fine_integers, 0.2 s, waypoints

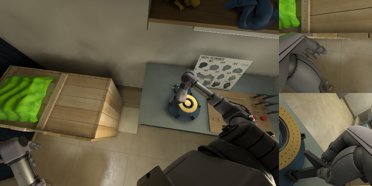R 259 -403 168, 14 23 -96, -85 53 0, 2, tips 16 38 124, 21 55 125, 5 53 125, -12 43 56, -28 40 51. L 410 524 292, -54 21 -81, -84 -13 52, 96, tips 15 12 123, 26 -105 124, 5 -106 125, -16 -106 122, -40 -102 103. Base. Camera 208 -29 943, 31 -19 -93, -53 -85 0
25876,-40336,16794,-14056,25320,1909,169,1552,3762,12401,2115,5519,12502,500,5344,12482,-1176,4272,5598,-2776,4025,5084,41030,52414,29239,20507,-19054,-8336,9600,1504,1199,12308,2592,-10544,12443,500,-10621,12529,-1612,-10639,12166,-3973,-10203,10318,0,0,0

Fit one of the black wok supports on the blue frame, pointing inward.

25880,-40413,16790,-14207,25332,1865,52,1855,6577,11094,2013,4009,11829,500,3777,11526,-1167,4281,5600,-2758,4035,5086,41029,52404,29234,20506,-19054,-8335,9600,1500,1196,12309,2592,-10540,12444,500,-10617,12531,-1612,-10639,12166,-3972,-10202,10319,0,0,0
